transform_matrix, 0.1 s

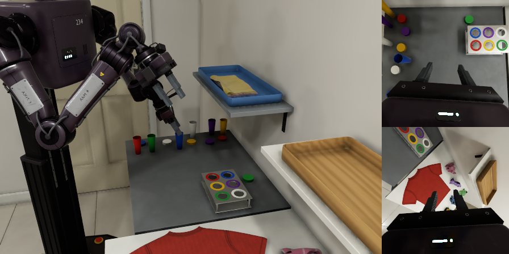R 540 -74 487, 59 2 -81, 81 3 59, 40. L 387 268 215, 38 28 -88, 51 -86 -5, 64. Base. Camera 917 -860 797, -35 84 -42, 92 38 -1
right matrix: -0.034 0.806 0.590 0.540 0.999 0.028 0.020 -0.074 0.000 0.591 -0.807 0.487; gripper: 0.040
left matrix: 0.770 0.510 0.383 0.387 0.431 -0.859 0.277 0.268 0.470 -0.049 -0.881 0.215; gripper: 0.064
base: 0.000 0.000 0.000

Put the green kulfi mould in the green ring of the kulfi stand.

right matrix: -0.034 0.806 0.591 0.539 0.999 0.027 0.021 -0.075 0.001 0.591 -0.807 0.487
left matrix: 0.696 0.625 0.353 0.366 0.547 -0.780 0.303 0.286 0.465 -0.018 -0.885 0.201; gripper: 0.065
